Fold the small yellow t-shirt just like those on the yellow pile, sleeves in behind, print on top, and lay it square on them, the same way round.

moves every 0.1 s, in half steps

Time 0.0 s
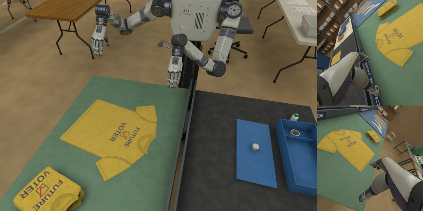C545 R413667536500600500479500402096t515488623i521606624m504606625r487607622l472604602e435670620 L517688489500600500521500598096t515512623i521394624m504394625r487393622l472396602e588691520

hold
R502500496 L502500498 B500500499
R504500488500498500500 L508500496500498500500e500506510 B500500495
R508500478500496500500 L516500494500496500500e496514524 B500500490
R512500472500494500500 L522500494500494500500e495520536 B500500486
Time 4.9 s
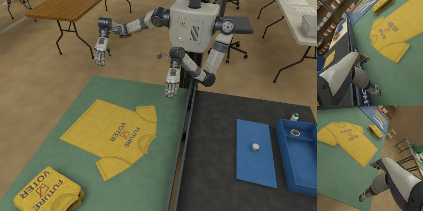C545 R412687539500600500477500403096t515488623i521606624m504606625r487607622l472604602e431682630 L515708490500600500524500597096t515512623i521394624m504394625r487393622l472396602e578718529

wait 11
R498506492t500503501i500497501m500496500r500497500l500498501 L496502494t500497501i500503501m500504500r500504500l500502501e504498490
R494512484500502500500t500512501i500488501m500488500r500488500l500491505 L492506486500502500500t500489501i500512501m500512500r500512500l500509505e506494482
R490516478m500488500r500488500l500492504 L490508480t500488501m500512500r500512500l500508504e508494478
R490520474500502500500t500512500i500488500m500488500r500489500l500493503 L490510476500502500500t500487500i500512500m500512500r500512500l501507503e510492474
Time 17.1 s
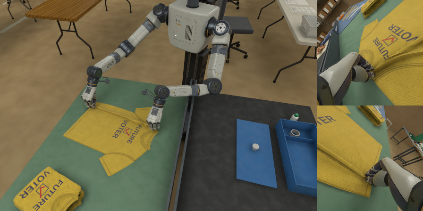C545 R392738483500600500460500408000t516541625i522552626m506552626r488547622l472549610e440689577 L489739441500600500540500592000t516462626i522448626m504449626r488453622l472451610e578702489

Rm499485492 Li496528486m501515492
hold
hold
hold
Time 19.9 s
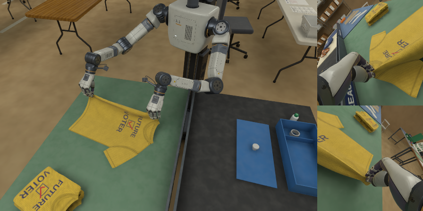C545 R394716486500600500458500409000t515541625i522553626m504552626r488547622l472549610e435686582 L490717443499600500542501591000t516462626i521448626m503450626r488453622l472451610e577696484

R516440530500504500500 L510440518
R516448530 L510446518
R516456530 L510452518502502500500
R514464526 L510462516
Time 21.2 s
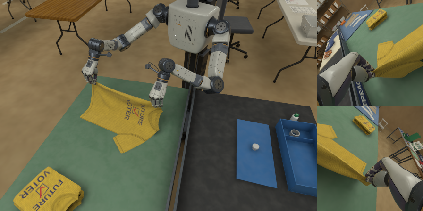C545 R399700496500600501455500411000t515542625i522553626m504552626r488547622l472549610e432685590 L494700449500600500545500589000t516462626i521448626m503450626r488453622l472451610e577692481

hold
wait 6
R504490506500502500500 L502492504
R506482512 L506482508500502500500
R508474518 L506474510
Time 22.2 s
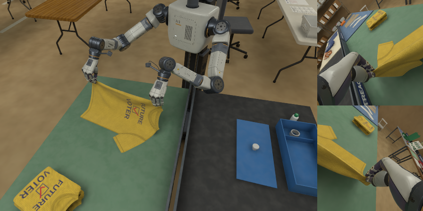C545 R400697498500600501455500411000t515542625i522553626m504552626r488547622l472549610e431685590 L494697450500600500545500589000t516462626i521448626m503450626r488453622l472451610e576692481

R512472520500502500500 L508472512500502500500
R512468522 L508468516500502500500
R514464526500502500500 L510464518500502500500
R518456532500504498500 L514458520500504500500
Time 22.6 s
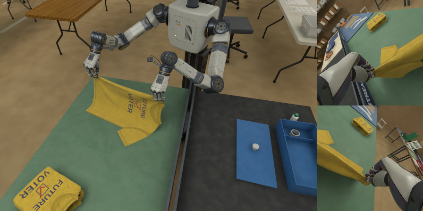C545 R403690503499600500453500412000t515542625i522553626m504552626r488547622l472549610e430684593 L496691453500600500547500589000t516462626i521448626m503450626r488453622l472451610e576690479

R523452536 L516454524
R525446542500504500500 L518448528500504498500e496478486
R529440548500504500500 L521442534500504498500e500466478
R531436554500504500500 L523438536500504500500e511450466
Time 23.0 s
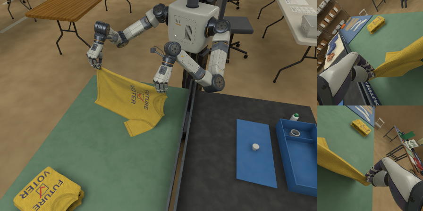C545 R408679512500600500451500413000t515542625i522553626m504552626r488547622l472549610e428682597 L500680459500600500549500587000t516462626i521448626m503450626r488453622l472451610e575686477

R535434557500504500500e482476524 L525434540500506500500e525426454
R539434561502506500500e477464534 L529434544502506500500e537404447
R541432565502506498500e469442550 L531432546502506500500e539394451
R543434567500506498500e465428565 L533434550e537396463
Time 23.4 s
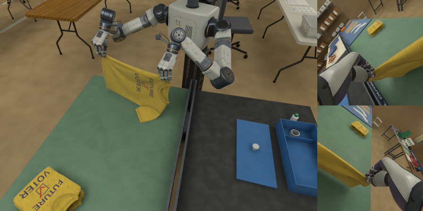C545 R416666524499600500447499415000t515542625i522553626m504552626r488547622l472549610e423675604 L506666468500600499552501585000t516462626i521448626m503450626r488453622l472451610e582669467

R543436569500506498500e469420570 L533436552502506500500e532402474
R543442569e475416572 L533440552502506498500e530408482
R543444567502504498500e483416572 L533444550502506498500e522416486
R541450563502506498500e491424566 L531448548502506500500e520424492
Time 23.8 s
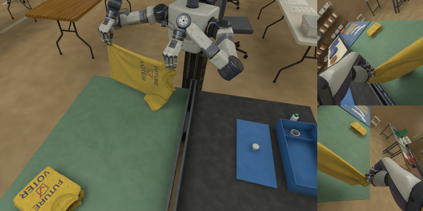C545 R425654538499600500444500417000t515542625i522553626m504552626r488547622l472549610e418659619 L512655479500600500556500583000t516462626i521448626m503450626r488453622l472451610e587650463

R539454561e497434564 L529452548e518428494
R535460555500504498500e503442556 L527458544500504500500e512438500
R531466550500504498500e505456544 L525464540500504500500e510448502
R529470544500504498500e504470532 L521470534502504500500e516452502
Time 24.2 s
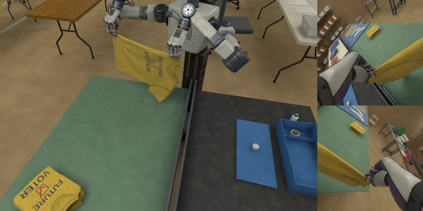C545 R432646549500600500442500419000t515542625i522553626m504552627r488547622l472549610e418647630 L518646488500600499558501582000t516462626i521448626m503450626r488453622l472451610e590637462

R525476538e504476526 L518474530502504500500e518452504
R520480532500502500500e506476526 L516478526e516458504
R518482530e506480520 L514482524500502498500e508466504
R516484526500502500500e504486514 L512484520500502498500e506472504
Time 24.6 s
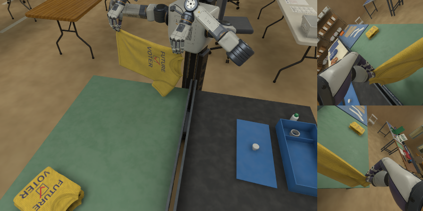C545 R436642556499600500441499420000t515542625i522553626m504552627r488547622l472549610e419642636 L521642493500600500559500581000t516462626i521448626m503450626r488453622l472451610e593629463

R512488522 L510488516e508476504
R508494512 L506492510500502500500e508482504
hold
hold
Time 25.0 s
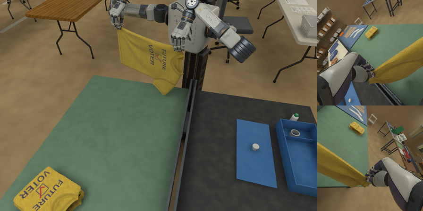C545 R438641558500600500440499420000t515542625i522553626m504552627r488547622l472549610e420641637 L522641495500600500560500580000t516462626i521448626m503450626r488453622l472451610e594625464

hold
hold
hold
hold
